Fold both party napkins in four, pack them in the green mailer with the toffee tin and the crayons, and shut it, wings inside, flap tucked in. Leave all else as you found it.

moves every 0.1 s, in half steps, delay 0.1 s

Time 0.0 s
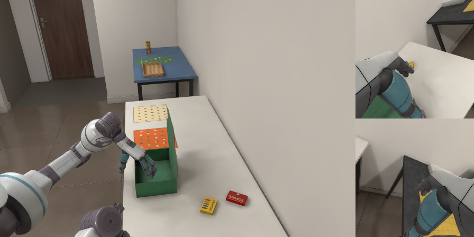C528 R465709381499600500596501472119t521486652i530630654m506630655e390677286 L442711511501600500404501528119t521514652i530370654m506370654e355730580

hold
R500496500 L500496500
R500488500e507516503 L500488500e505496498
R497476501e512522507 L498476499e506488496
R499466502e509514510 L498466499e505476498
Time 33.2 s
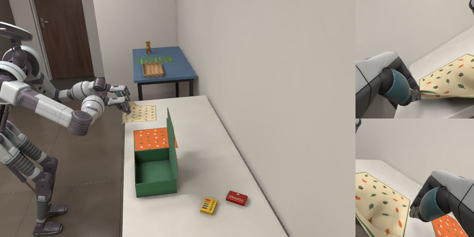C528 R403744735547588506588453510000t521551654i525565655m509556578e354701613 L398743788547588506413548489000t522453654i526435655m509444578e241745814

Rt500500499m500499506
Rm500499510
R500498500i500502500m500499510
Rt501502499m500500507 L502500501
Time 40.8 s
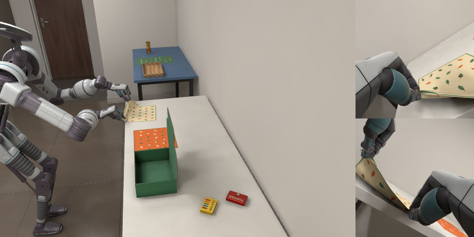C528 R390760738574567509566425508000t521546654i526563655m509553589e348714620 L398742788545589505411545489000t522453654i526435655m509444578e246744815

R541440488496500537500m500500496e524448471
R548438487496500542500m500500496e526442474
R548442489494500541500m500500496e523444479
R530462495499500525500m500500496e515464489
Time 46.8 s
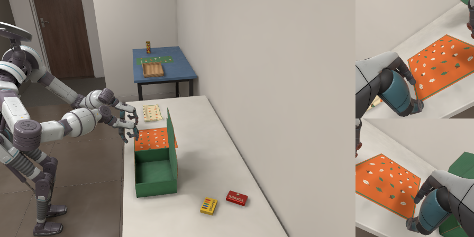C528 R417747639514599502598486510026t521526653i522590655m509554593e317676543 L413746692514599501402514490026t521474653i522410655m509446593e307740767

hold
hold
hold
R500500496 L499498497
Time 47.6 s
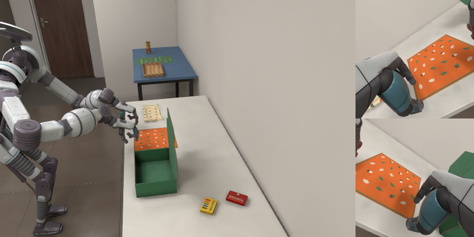C528 R417747638514599502599486510026t521526653i522590655m509554593e316675542 L413746692514599501401514490026t521474653i522410655m509446593e307740767

R530544501495498539500 L526544500497498540500
R539554505496498543500 L532554500495498545500
R533552504496498537500 L526552500496500537500e540468480
R516538502497498523500 L513538499498500521500e528474505
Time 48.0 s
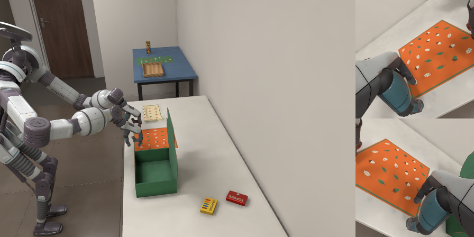C528 R422756639489599499599511511026t521526653i522590655m509554593e325676549 L417755691488599499401488489026t521474653i522410655m509446593e313737761

R498524499 L497522501e510486517
R472514495 L470512499e488508519
R448512495 L450508495e475520520
R438512493500500500500 L439508491498500499500e475518531
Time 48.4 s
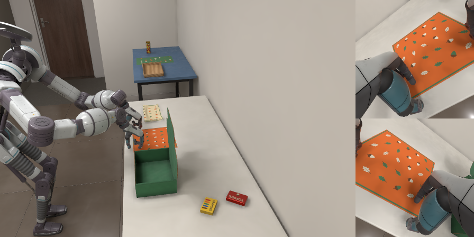C528 R421760639483599498598517512026t521526653i522590654m509554593e328678553 L416758692483599498402483488026t521474653i522410655m509446593e316734762

R439514491500500496500 L441510492500500496500e479508543
R454518492501500481500 L457516496504500480500e469514546
R468524494503500467500 L471520497505500465500e447536531
R478528496506500459500 L479524498506498459500e435546523
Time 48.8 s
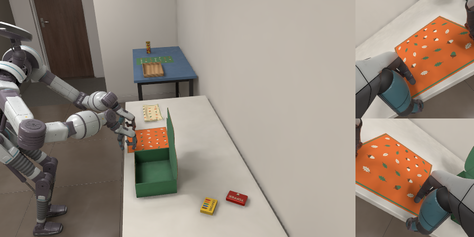C528 R411761637495600499599505512027t521526653i522592655m509554593e320677546 L405759690495600499401495488027t521474653i522409655m509446593e311736770

R480530496504500457500t500502500 L483526500505498455500t500498500i500503500e436540526
R480532496505500455500i500499500 L483528500506500453500t500497499i500505499e436532531
R480530496505500455500t500506499i500495499m500500499 L481528499507500455500t501492499i501509499m500500497e440530528
R481524499504500467500t501511498i501488498m500500496 L484522498504500467500t501487498i502516497m500501496
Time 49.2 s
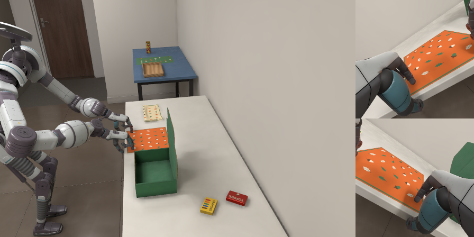C528 R408764637529596504595471511027t521528653i522595655m509554593e309683540 L403762690529596503405529489025t521472653i522408655m509446593e298745776

R487514501503500482500t501513498i502485498m500499496 L486514497503500482500t501486498i502517497
R491510501500500489500t501513497i502481497m500500496 L490510498502500490500t501487497i503519496m500500496
R490512498499500491500t500511497i502483497m500500496 L490512498502500490500t500491498i502515497m500500496
R490512498502500490500t500506499i501488499m500500496 L490514498502500490500t500495499m500500496
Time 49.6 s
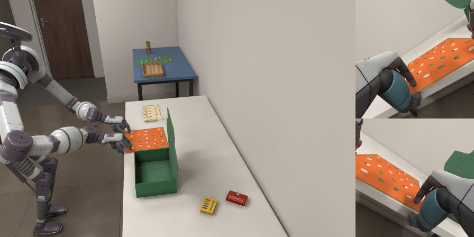C528 R406765637544590505589456511012t522538651i522588654m509554588e303688538 L401763690543590505411544489006t523458651i523418653m509446587e291748779

R490514498503500488500t500500501i501494500m500500496 L490514498503500488500t500501500i501506499m500500496
R489514500501500486500t499496501i500497500e489512500 L490514498501500486500t499506502i500502500m500499497
R487514499502500484500t500498501i501496499m500501500e489514500 L488514497503500482500t499505502m500499500
R487512499502498479500i501494499m500500502e485520500 L487512499503500477500m500499502
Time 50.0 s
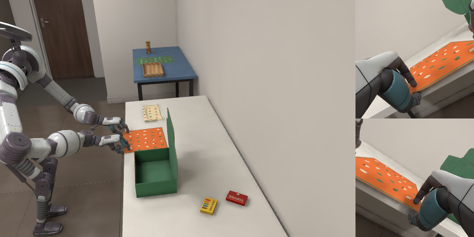C528 R405766636553584506584446510011t522539652i522587654m509554584e300690538 L399764689553584506416554490007t522459651i523419654m509446583e286750780

R486512499504498474500t500501500e481526503 L486512499503500475500i500504500m500500503
R485510500504500467500 L486510499504498469500t500499500e471508508
R483510500504500463500 L486508499504498463500i501506500
R487504501503500471500t500501500i500495499 L488502497504500469500t500498500i501505499
